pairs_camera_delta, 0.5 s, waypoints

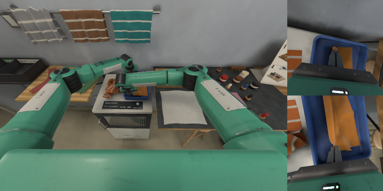R -82 -25 740, 20 28 94, 98 -12 -17, 2. L -80 -186 866, 20 28 94, 98 -12 -17, 2. Base. Head 0 52. Camera 1388, 0 -61 -79

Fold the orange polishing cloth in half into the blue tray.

R: position x=-18 y=+9 z=+8 rotation rx=-0.9 ry=+2.0 rz=-1.5 grip=-2 | L: position x=-18 y=+9 z=+11 rotation rx=-0.6 ry=+1.9 rz=-1.4 grip=-2 | base forward=+0 left=+1 turn_left=+0.0
